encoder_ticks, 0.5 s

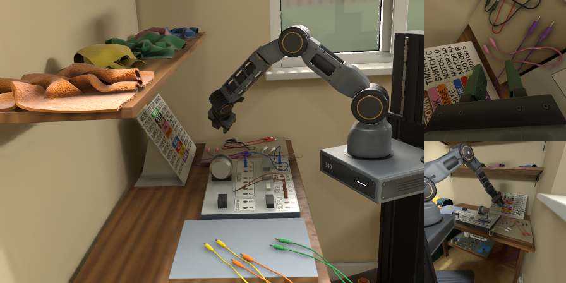R joints 41 43 91 -65 48 -26, 396 -462 169, -25 -68 -69, -60 66 -45, 34. Torso joints 498. Base. Camera 1025 1191 676, -32 -90 -31, -93 35 -6
2515,2539,3083,1303,2598,1752,34,498,0,0,2048

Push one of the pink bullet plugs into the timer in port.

2580,2686,2876,1249,2581,1460,34,498,0,0,2048
